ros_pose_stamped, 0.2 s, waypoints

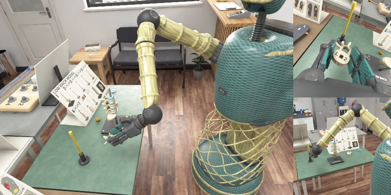R 846 32 182, 76 -32 -57, -39 -92 0, 42. Base. Camera 885 669 860, -26 -76 -60, -92 38 -8
pose: {position: {x: 0.8460, y: 0.0321, z: 0.1819}, orientation: {x: 0.870, y: -0.176, z: 0.452, w: 0.090}}
gripper: {position: 0.0423}
base: {forward: 0.0000, left: 0.0000, turn_left: 0.000}

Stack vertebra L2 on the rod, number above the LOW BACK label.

pose: {position: {x: 0.8406, y: -0.0002, z: 0.2232}, orientation: {x: 0.874, y: -0.162, z: 0.450, w: 0.088}}
gripper: {position: 0.0307}
